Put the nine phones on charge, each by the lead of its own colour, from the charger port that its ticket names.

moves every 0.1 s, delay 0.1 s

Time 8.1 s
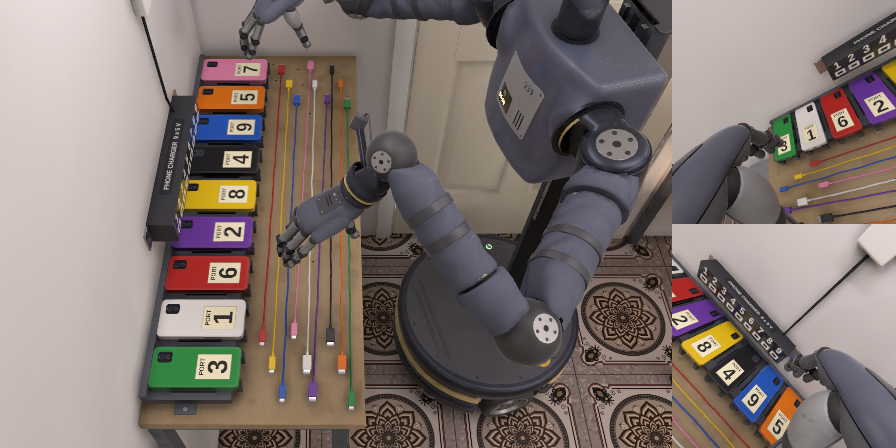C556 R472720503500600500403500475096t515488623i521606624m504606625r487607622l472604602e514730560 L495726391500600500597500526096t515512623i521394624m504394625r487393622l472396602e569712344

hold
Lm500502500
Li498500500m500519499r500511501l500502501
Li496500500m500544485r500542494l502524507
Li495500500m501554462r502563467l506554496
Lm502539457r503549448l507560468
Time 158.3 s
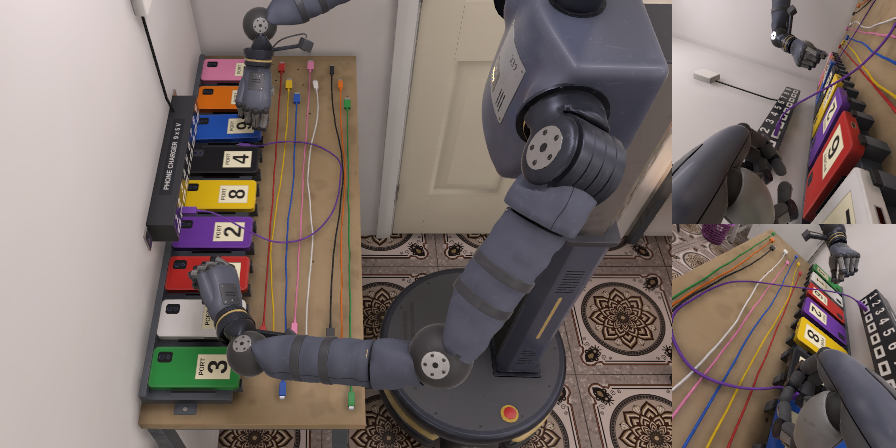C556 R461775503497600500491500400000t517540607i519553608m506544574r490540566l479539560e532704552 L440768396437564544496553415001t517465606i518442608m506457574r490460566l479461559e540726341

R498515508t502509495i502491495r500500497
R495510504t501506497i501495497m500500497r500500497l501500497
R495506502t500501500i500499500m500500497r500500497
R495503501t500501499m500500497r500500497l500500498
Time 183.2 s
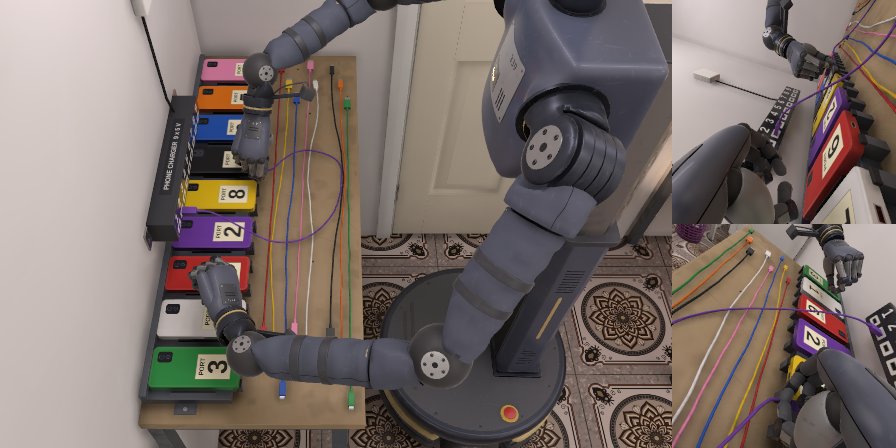C556 R462778470500600500482500402000t517541607i519550608m507543570r490540562l479539556e525709539 L440768396437564544496553415001t517465606i518442608m506457574r490460566l479461559e540726341

R497504500r500501499
R497506500
R498508500
R498508501
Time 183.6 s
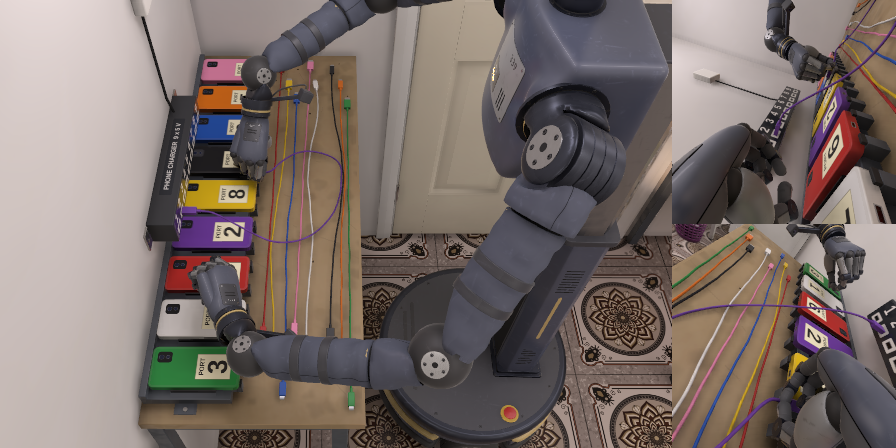C556 R461780470500600500482500402000t517541607i519550608m507543569r491541561l479540555e524710538 L440768396437564544496553415001t517465606i518442608m506457574r490460566l479461559e540726341

R499507500
R500506500
R500504500r499500499
R499502500m500500499
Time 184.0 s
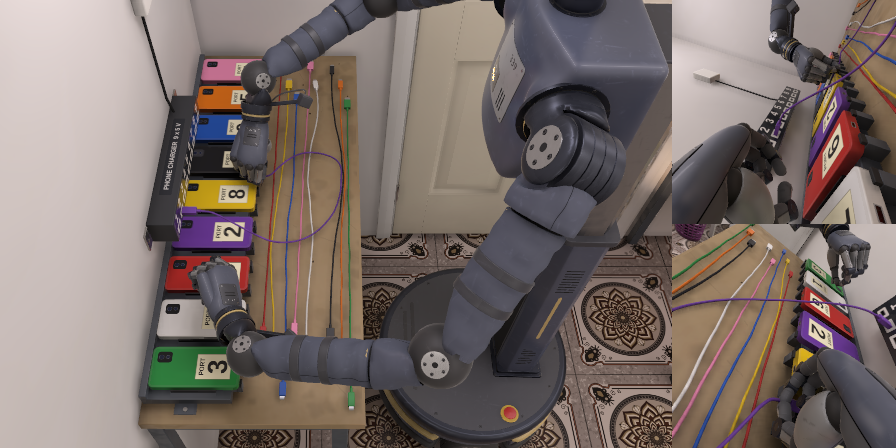C556 R461783470500600500482500402000t517541607i519550608m507543569r490541561l479540555e524712536 L440768396437564544496553415001t517465606i518442608m506457574r490460566l479461559e540726341

hold
hold
hold
R500500500500497500500
R501500499500493500500
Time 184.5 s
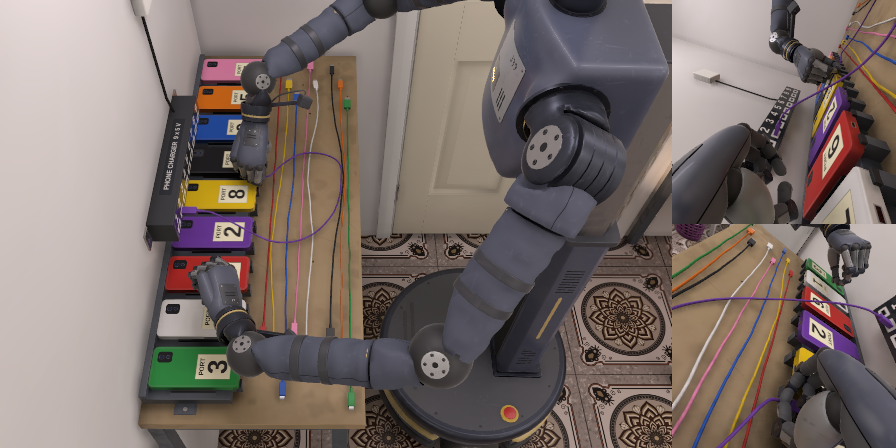C556 R460783470500600500482500402000t517541607i519550608m507543568r490541561l479540555e524712536 L440768396437564544496553415001t517465606i518442608m506457574r490460566l479461559e540726341

R500500497500491500500
R500500496500491500500
R500499496
R500499496
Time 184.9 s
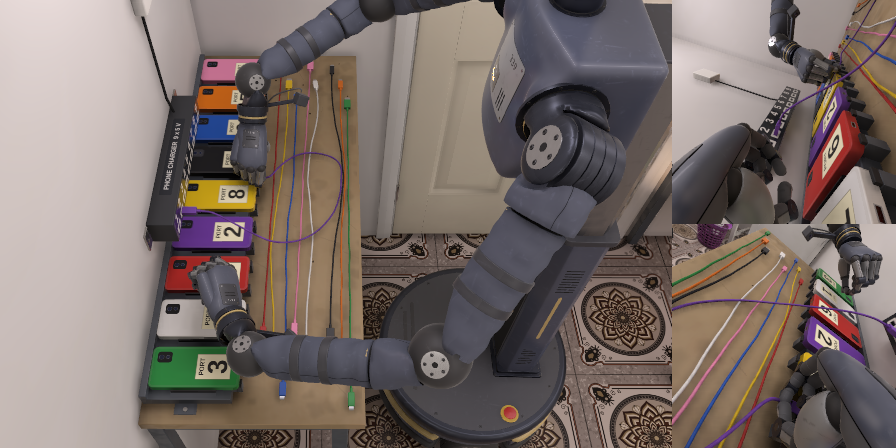C556 R461784469500600500494500400000t517541607i519550608m507543568r490541561l479540555e523712533 L440768396437564544496553415001t517465606i518442608m506457574r490460566l479461559e540726341

R501499494
R501500494
R500500494500499500500
R500500493
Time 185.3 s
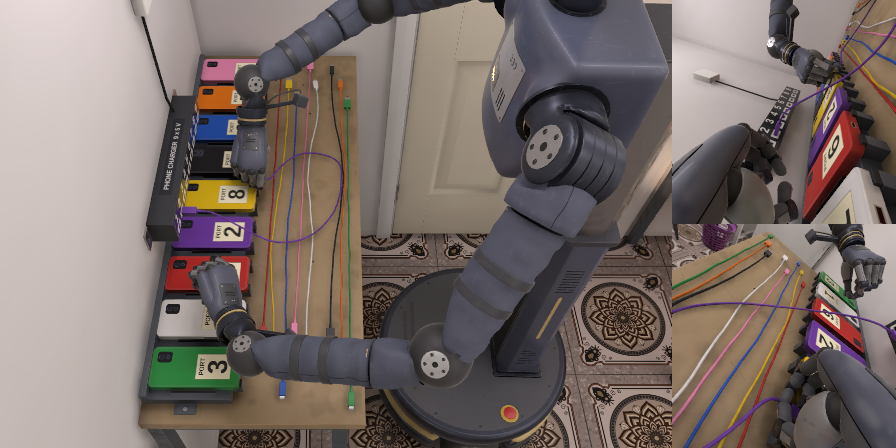C556 R461783468500600500495500400000t517540607i519550608m507543568r490541561l479540555e522712532 L440768396437564544496553415001t517465606i518442608m506457574r490460566l479461559e540726341

R500500494
R500500495
hold
hold
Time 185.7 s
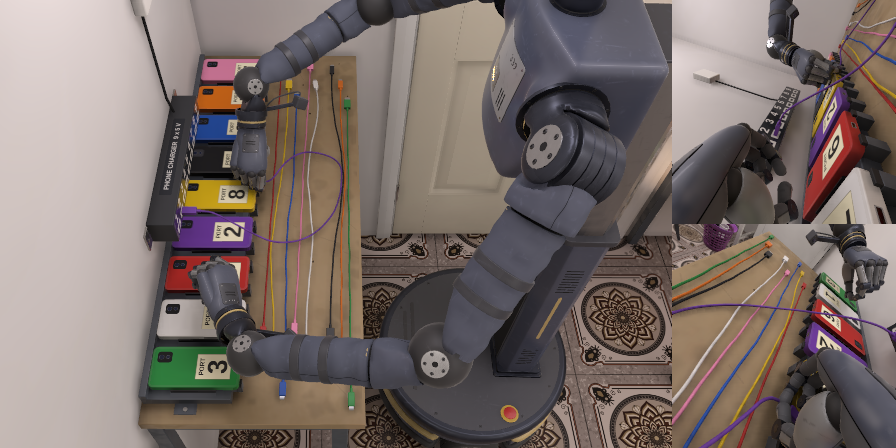C556 R461783466500600500495500400000t517539607i519549608m507543568r490541561l479540555e522712531 L440768396437564544496553415001t517465606i518442608m506457574r490460566l479461559e540726341

hold
hold
hold
hold
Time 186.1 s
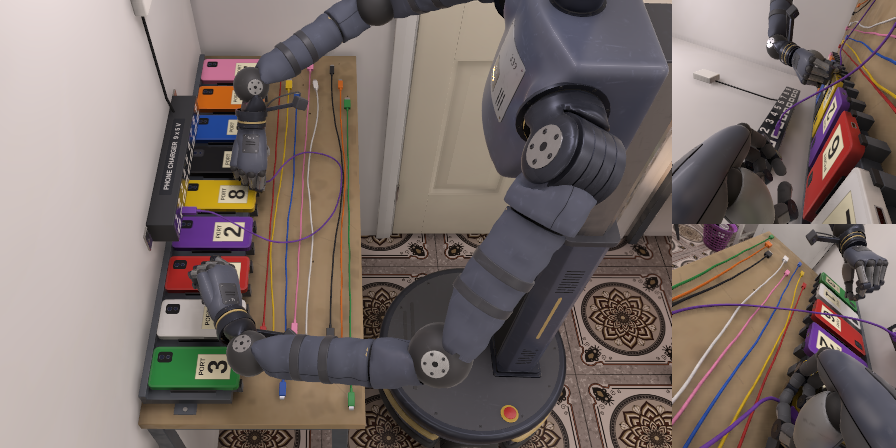C556 R461784466500600500495500400000t518539607i519549608m507543568r490541561l479540555e522712531 L440768396437564544496553415001t517465606i518442608m506457574r490460566l479461559e540726341

hold
hold
hold
hold
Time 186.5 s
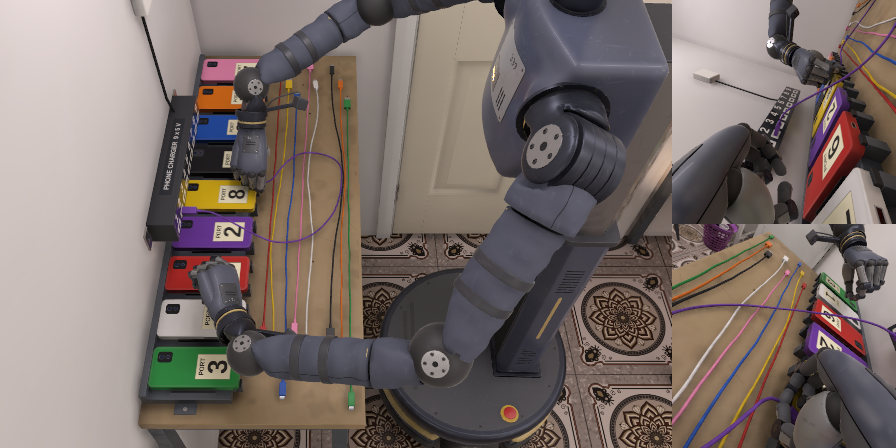C556 R461784466500600500495500400000t518539607i519549608m507543568r490541561l479540555e522713531 L440768396437564544496553415001t517465606i518442608m506457574r490460566l479461559e540726341

hold
hold
hold
hold
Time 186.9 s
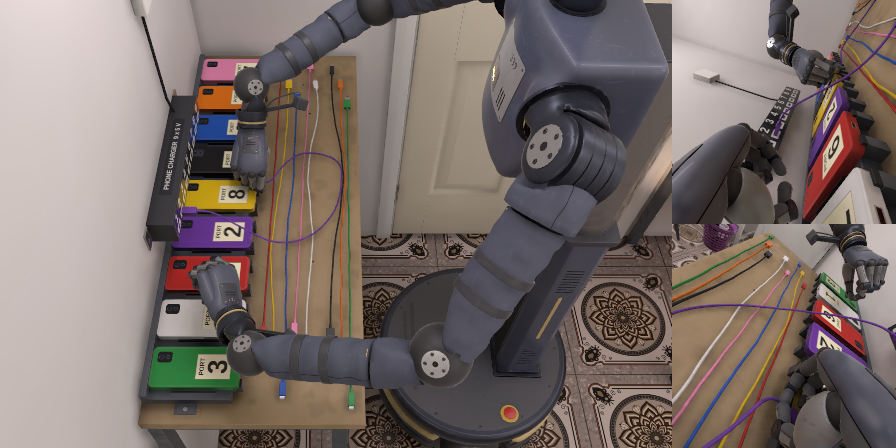C556 R461784466500600500495500400000t518539607i519549608m507543568r490541561l479540555e522713531 L440768396437564544496553415001t517465606i518442608m506457574r490460566l479461559e540726341

hold
R499499497
hold
hold
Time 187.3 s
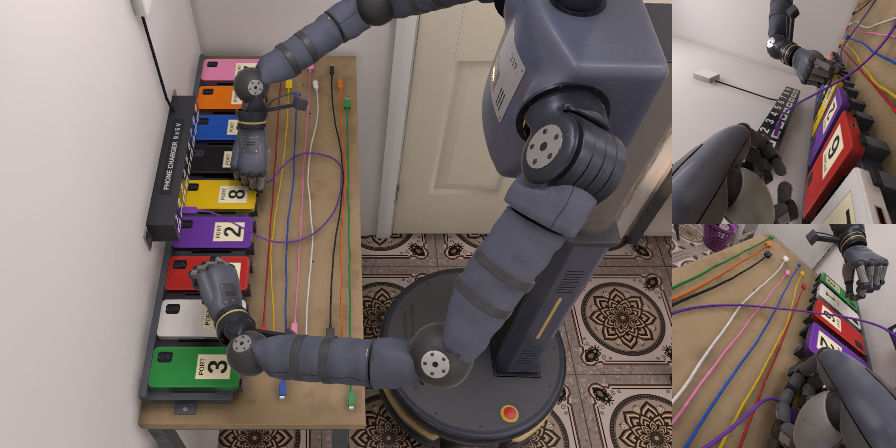C556 R461784466500600500495500400000t518539607i519549608m507543568r490541561l479540555e522713531 L440768396437564544496553415001t517465606i518442608m506457574r490460566l479461559e540726341

hold
hold
hold
hold
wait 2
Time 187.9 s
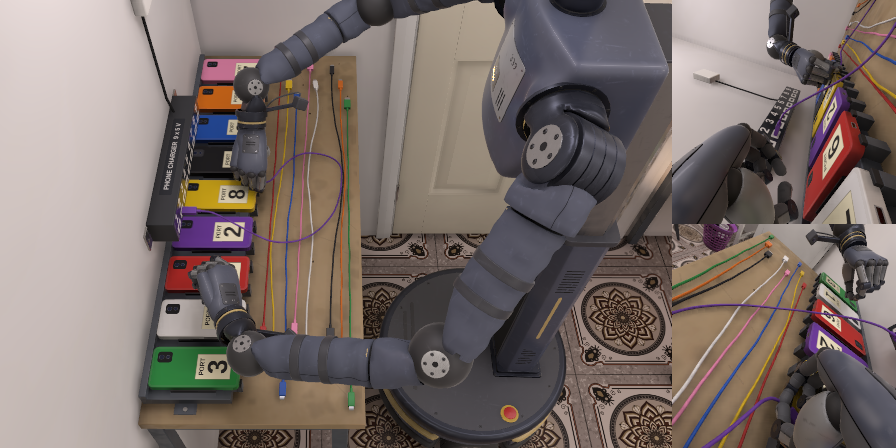C556 R461784466500600500495500400000t518539607i519549608m507543568r490541561l479540555e522713531 L440768396437564544496553415001t517465606i518442608m506457574r490460566l479461559e540726341

hold
R499499496
Ri501498498
R499499495m500500501
R499499494i500498498r500500501
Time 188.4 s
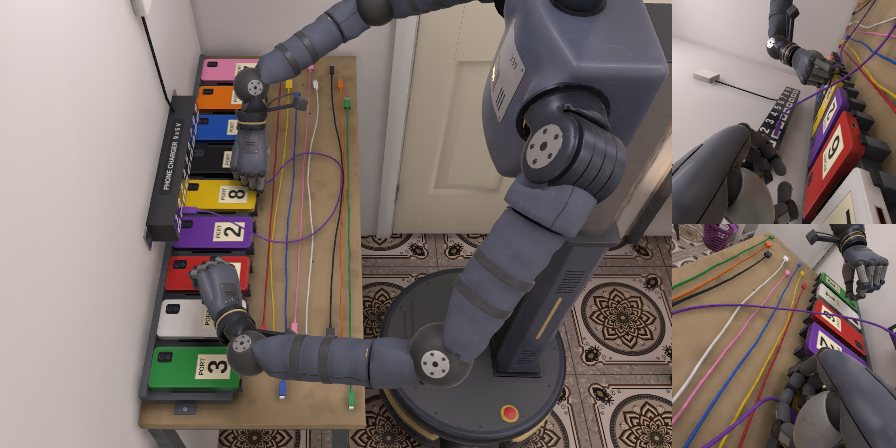C556 R461784466500600500495500400000t518539607i520549608m507543568r490541561l479540555e522713530 L440768396437564544496553415001t517465606i518442608m506457574r490460566l479461559e540726341

Rm500500502l500499501
R500499494t499505498
R499499494r500500501
Ri500499499
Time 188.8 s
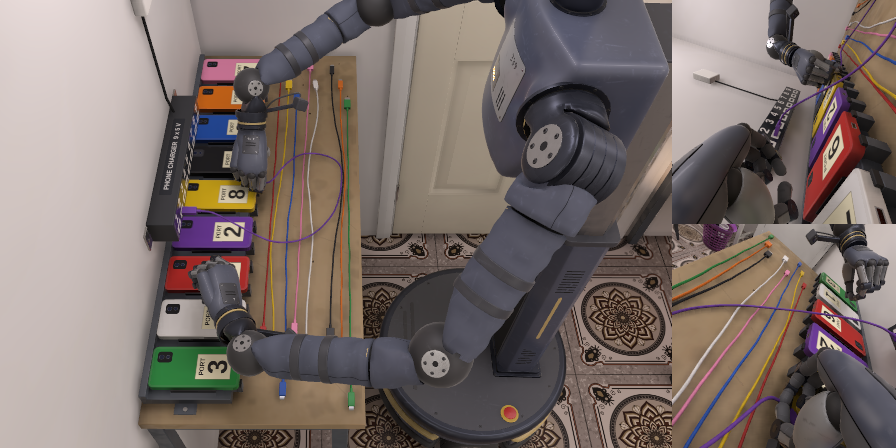C556 R461784466500600500495500400000t518539607i519549608m507543570r490541562l478540556e522713530 L440768396437564544496553415001t517465606i518442608m506457574r490460566l479461559e540726341

hold
Rl501500501
Rm499500501
Rr500500501
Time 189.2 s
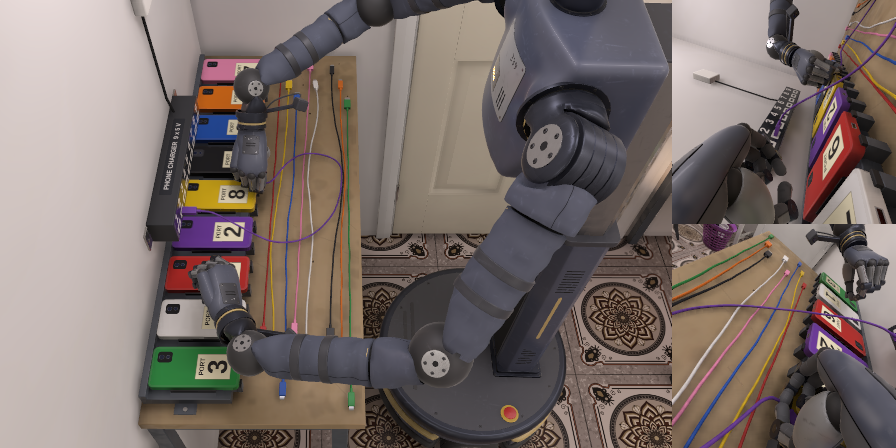C556 R461784465500600500495500400000t519538608i519549608m507543570r490541562l479539557e522713530 L440768396437564544496553415001t517465606i518442608m506457574r490460566l479461559e540726341

Rt499504498i500501499m500500502r500500501
R499498496t499501499i500505500m500500502r500500502l500500502
R499498497t499500499i499507500m500500502r500500502
Rt498499499i499507501m500500502r500500502l500500502
Ri499505501m500501502
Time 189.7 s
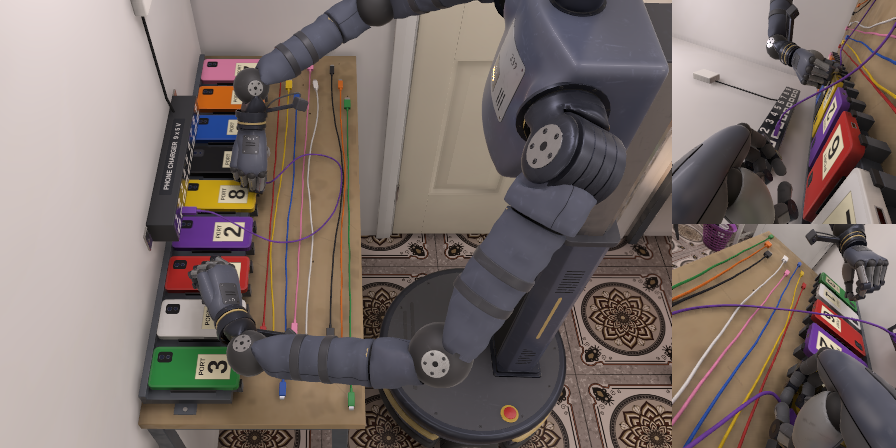C556 R461783465500600500495500400000t519537607i519553607m506543572r490540565l479539559e522713530 L440768396437564543496553415001t517465606i518442608m506457574r490460566l479461559e540726341

Ri500502500
R499500500t498503498i499500500m500500501 L500500501
Ri500499500
R499500500
